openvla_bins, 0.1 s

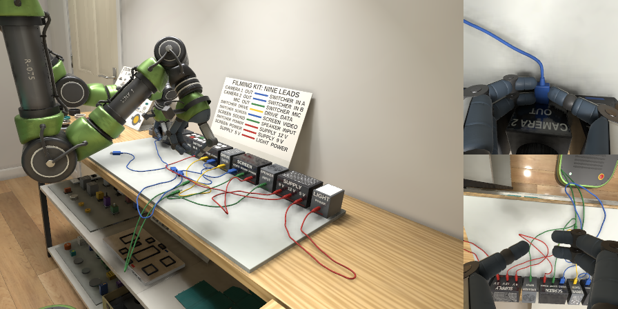R -99 2 801, -8 94 33, -81 -25 53, 28, tips 0 -23 130, 12 22 131, -12 22 131. L -291 -56 1380, 0 96 26, -63 -20 75, 13, tips 0 17 128, 12 -13 130, -12 -12 130. Base. Camera 447, 7 -94 -33

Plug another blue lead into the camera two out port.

128 128 128 128 128 128 57 128 128 128 128 128 128 128 128 128 128 128 128 128 128 128 1 128 127 127 128 127 129 128 128 128 128 128 128
